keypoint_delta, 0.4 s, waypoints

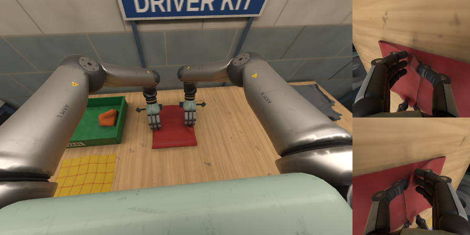R 75 616 390, -1 85 -52, 13 -51 -85, 16, tips 0 -18 145, 23 16 147, 0 16 147, -23 16 147. L -119 617 365, 11 85 -52, -5 53 85, 17, tips 0 18 145, 23 -16 147, 0 -16 146, -23 -16 146. Base. Head -5 55. Camera 649, 0 82 57, 100 0 0

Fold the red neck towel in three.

R519488498504520584503540566t500498500i500502500m500502500r500502500 L483487495479520573484538556t500502500i500498500m500498500r500498500 B500500500
